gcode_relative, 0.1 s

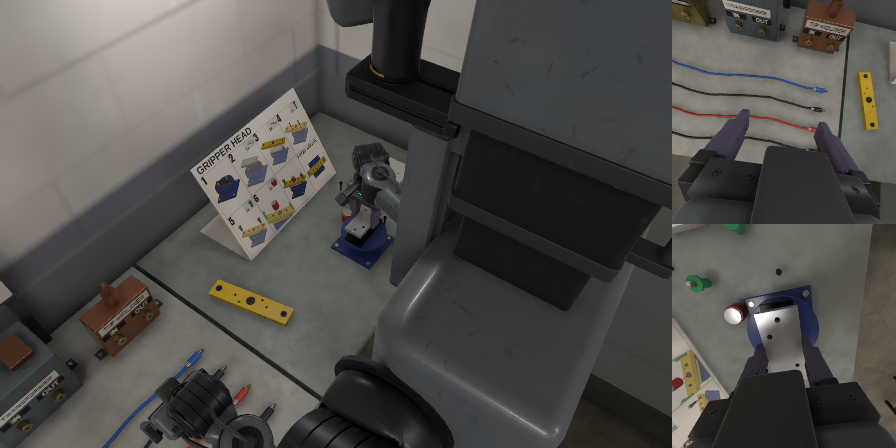R 430 -423 115, 0 0 -100, -100 0 0, 49. L 399 237 255, 57 0 -82, 0 -100 0, 94. Base. Camera -24 343 1116, 38 -53 -76, -81 -58 0

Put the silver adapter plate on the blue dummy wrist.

T1 G91 G1 X1.1 Y-0.4 Z-2.6 A0.0 B0.0 C0.0 S39.3
